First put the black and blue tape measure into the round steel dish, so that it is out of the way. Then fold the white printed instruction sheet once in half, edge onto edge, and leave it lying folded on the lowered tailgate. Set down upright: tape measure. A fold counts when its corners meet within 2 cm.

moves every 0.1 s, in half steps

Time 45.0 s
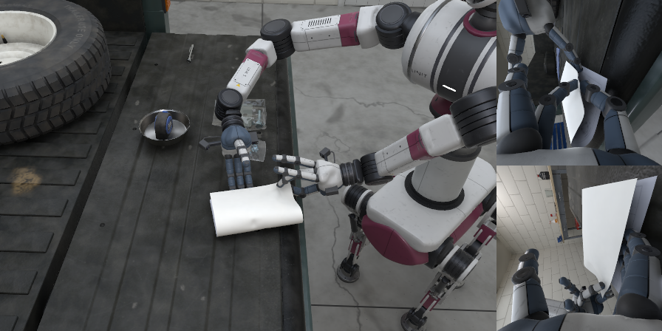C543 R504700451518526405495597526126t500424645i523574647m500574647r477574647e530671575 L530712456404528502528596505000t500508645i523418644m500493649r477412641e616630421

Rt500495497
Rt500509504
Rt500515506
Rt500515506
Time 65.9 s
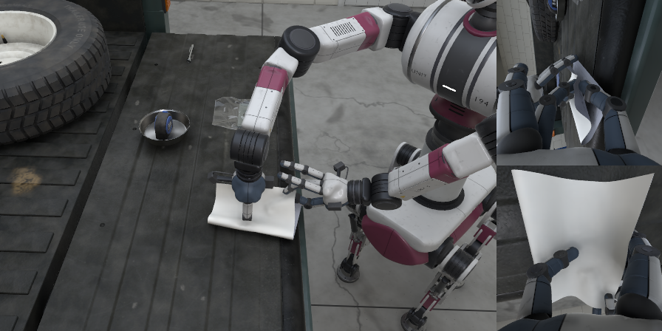C543 R507717439500599513505487599074t500490641i523574647m500582643r477582644e536643504 L534712449407529524529596498000t500508645i523418644m500493649r477412641e625630408

Lt500507500i500488492m500495497r500488491
L502500499t500511500i500483488m500490497
L514500498t500512501m500489499
L527498492t500508500i500491493m500492500r500496497
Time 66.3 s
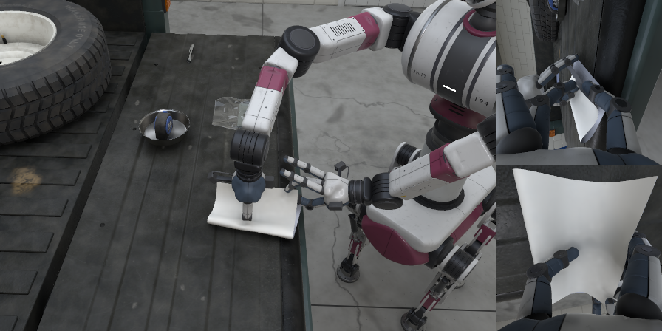C543 R507717439500599513505487599074t500490641i523574647m500582643r477582644e536643504 L535712449407529524529596498012t500516645i523401633m500486646r477402633e625629407

L537496490t500503500r500496496
L538496489i500498498r500496496
L534496488502500499500
L527496484503500497500
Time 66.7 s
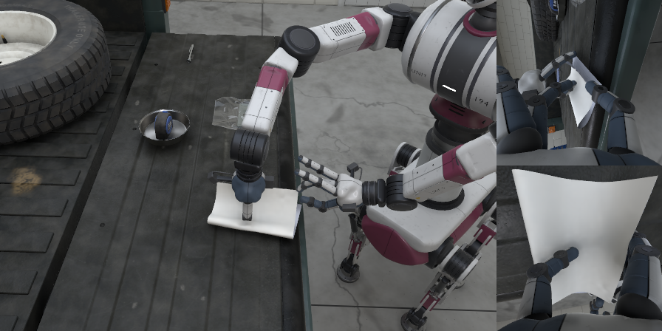C543 R507717439500599513505487599074t500490641i523574647m500582643r477582644e536643504 L543711447407529524529596499019t500519645i523399630m500483646r477398630e629627404

L515494481510496491500i500498498r500499499
L505492480516492485500m500501500
L498490478524490481500
L494490473525488478500
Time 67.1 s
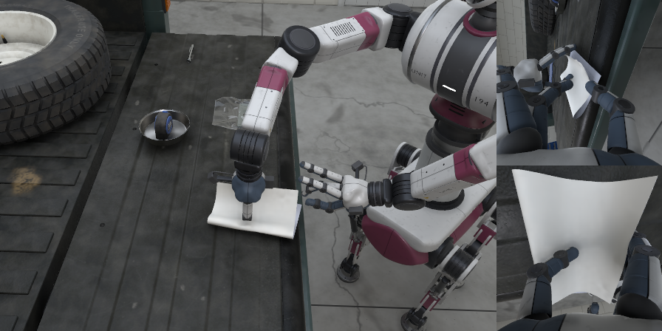C543 R507717439500599513505487599074t500490641i523574647m500582643r477582644e536643504 L545709442409535524538592511019t500519645i523400631m500483646r477397629e634624400

L493488469526488476500
L491488469526488476500
L491488469527488478500
L487488470527488478500
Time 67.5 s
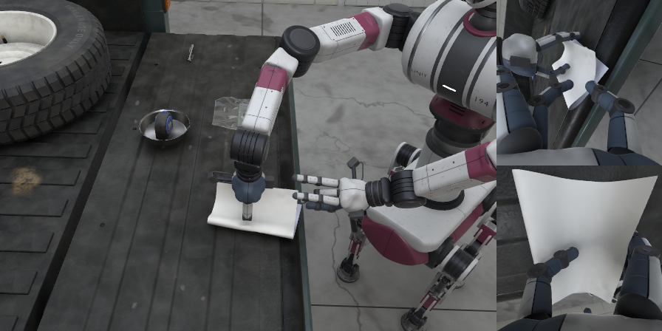C543 R507717439500599513505487599074t500490641i523574647m500582643r477582644e536643504 L543707436414545523551580532018t500519645i523400631m500483646r477397629e639621397

L481490470526488476500
L475492470524488476500
L462494469525488478500
L449494469525488478500
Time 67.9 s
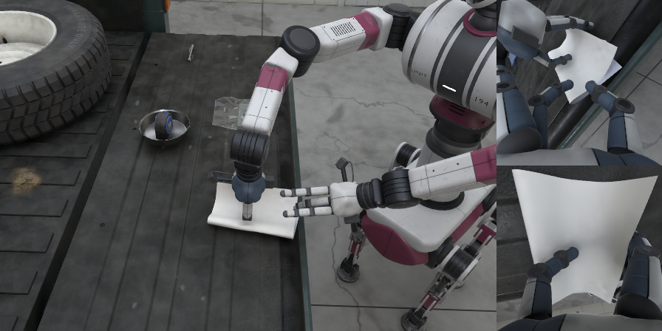C543 R507717439500599513505487599074t500490641i523574647m500582643r477582644e536643504 L539705430420554525559565548018t500519645i523400631m500483646r477397629e642622394

L441496469525490478500
L438496472524490481500
L438498472522490481500
L441498475520490482500
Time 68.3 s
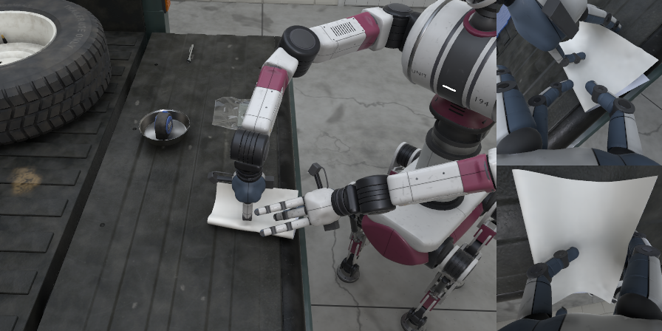C543 R507717439500599513505487599074t500490641i523574647m500582643r477582644e536643504 L525704424427562530563543565018t500519645i523400631m500483646r477397629e637631395

L453500480515492487500
L467500487510494491500
L483500492505496495500
L493500498502498499500
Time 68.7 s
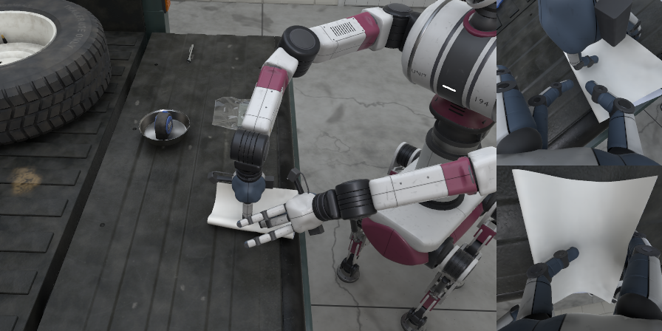C543 R507717439500599513505487599074t500490641i523574647m500582643r477582644e536643504 L518704421431565533563532571018t500519645i523400631m500483646r477397629e632635399

hold
R500506500
L500500500
hold
Ri500506497m500507496r500505496
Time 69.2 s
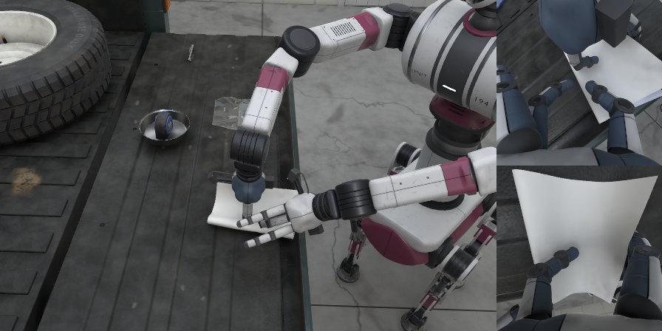C543 R507717439500599513505487599074t500490641i523574647m500582643r477582644e536643504 L518704421430564533563532571018t500519645i523400631m500483646r477397629e632635399

Ri500510496m500509495r500507496
Ri500510495m500509494r500508495
Ri500510495m500508495r500509494
Ri500509495
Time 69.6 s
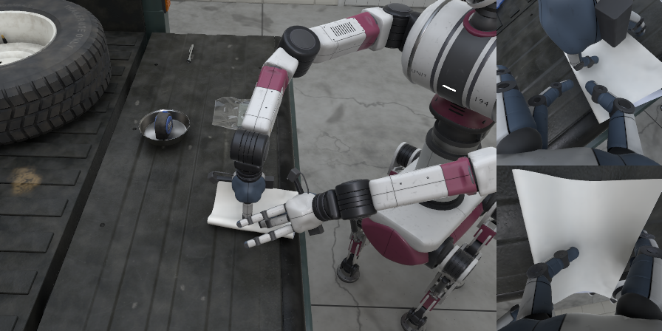C543 R507717439500599513505487599084t500490641i523586641m500592637r477591638e536643504 L518704421430564533563532571018t500519645i523400631m500483646r477397629e632635399

Rt500497502i500509494
Rt500496502i500507495
Rt500494504
hold
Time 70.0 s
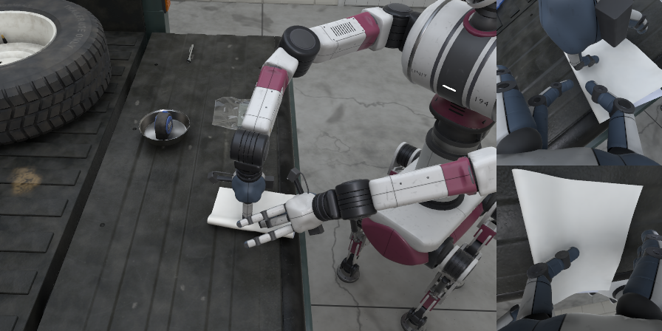C543 R507717439500599513505487599086t500491641i523594636m500594636r477594635e536643504 L518704421430564533563532571018t500519645i523400631m500483646r477397629e632635399

hold
R502506493 L502502493
R505508488 L502502487
R508508483 L503500482
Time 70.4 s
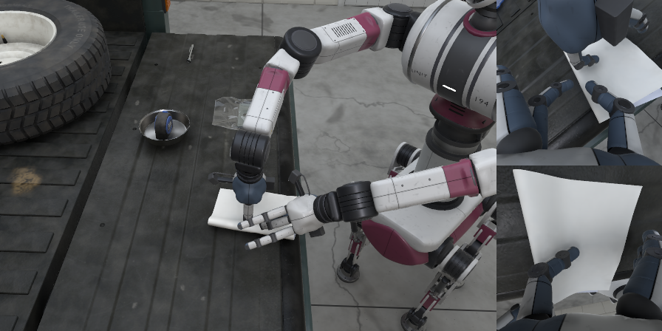C543 R507717438500599513505487599085t500491642i523594636m500594636r477594635e536643502 L519704419431564533563532571018t500519645i523400631m500483646r477397629e632636399

R506508486t500493503 L504500484
R504508491 L503500489
hold
hold
hold
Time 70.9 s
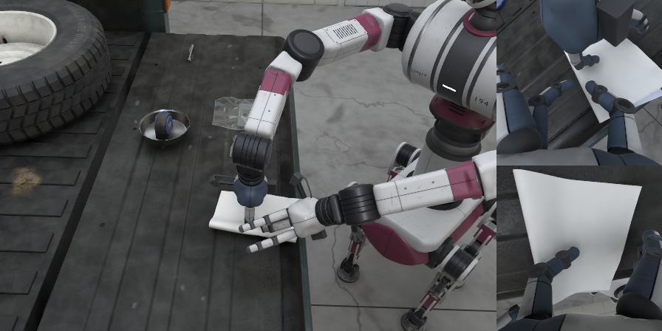C543 R508717436500599513505487599086t500491642i523594636m500594636r477594635e538643500 L519704417430564533563532571018t500519645i523400631m500483646r477397629e633636398

R500498500 L503496495
R500488500 L507492490
R501480496 L509488487
R502478493 L509486489
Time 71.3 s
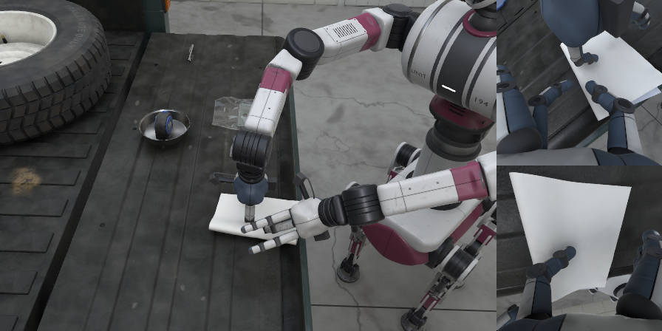C543 R508715436500599513505487599091t500486644i523594636m500594636r477594635e538642500 L520703416430564533563532571018t500519645i523400631m500483646r477397629e635635396

R504482491500504500500t500498501 L509486489
R503490489500508500500 L509490489
R502496487500510500500t500499500 L504496493
R503498489500512500500
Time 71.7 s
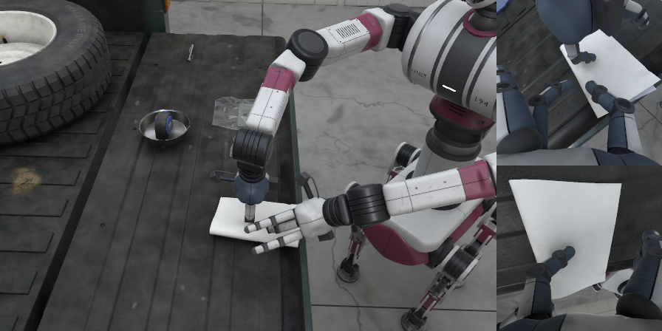C543 R508712433501599513511487598093t500484645i523594636m500594636r477594635e540642498 L522700413430564533563532571018t500519645i523400631m500483646r477397629e636633395

Rt500501500
hold
hold
hold
R501494496 L502500493
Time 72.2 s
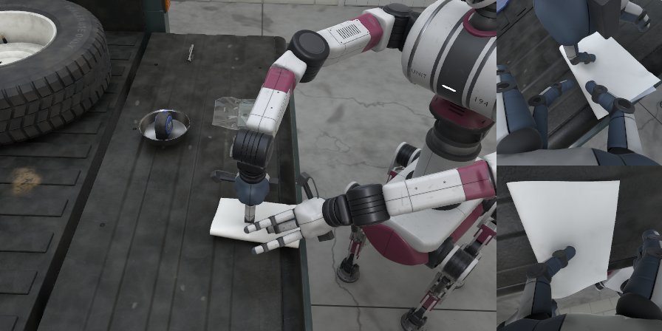C543 R509711433501599513513487598092t500485645i523594636m500594636r477594635e540642497 L522700413431564533563532571018t500519645i523400631m500483646r477397629e636633395

R504486493 L505496488
R507484488500504500500 L506496486
R506492486500506500500 L506496486
R506498484502506499500 L506498486
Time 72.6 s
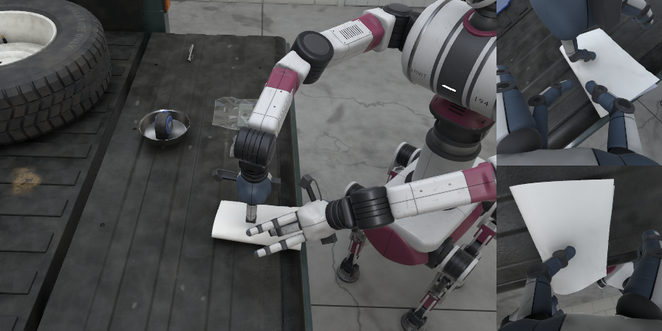C543 R510709430502599513516487598092t500485645i523594636m500594636r477594635e542641495 L523699410430564533563532571018t500519645i523400631m500483646r477397629e638633394

R506498484502506499500 L504496486
R505498488500504500500
hold
hold
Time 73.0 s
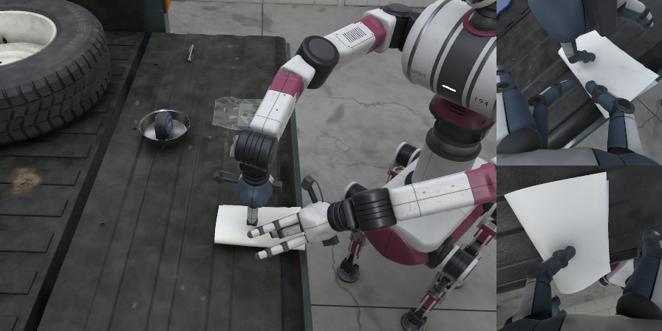C543 R511709428502599513518486597092t500485645i523594636m500594636r477594635e545643491 L524699409430564533563532571018t500519645i523400631m500483646r477397629e639633394

hold
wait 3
R500500500
R498498501 L502500501
hold
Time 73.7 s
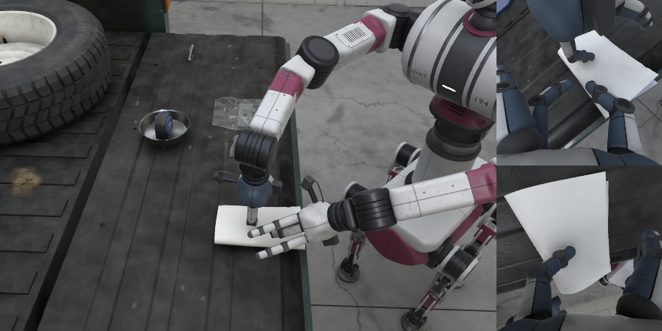C543 R511708428502599514518486597092t500485645i523594636m500594636r477594635e545643491 L524699409431564533563532571018t500519645i523400631m500483646r477397629e639633393

R500500500 L500500500
hold
hold
R501512498494500502500
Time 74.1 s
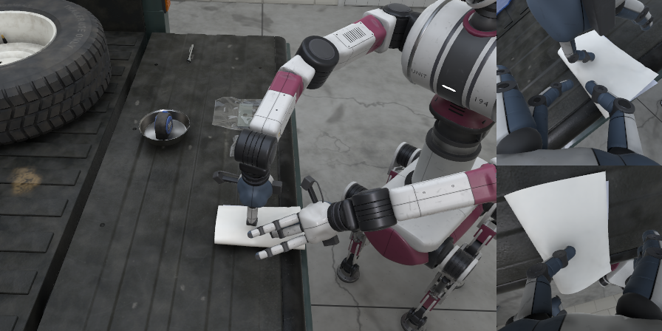C543 R511709428502599513518487597092t500485645i523594635m500594636r477594635e545643491 L524699409431564533563532571018t500519645i523400631m500483646r477397629e639633394

R501522496490500501500
R501526496488500501500
R502524493488500501500
R501520496490500503500
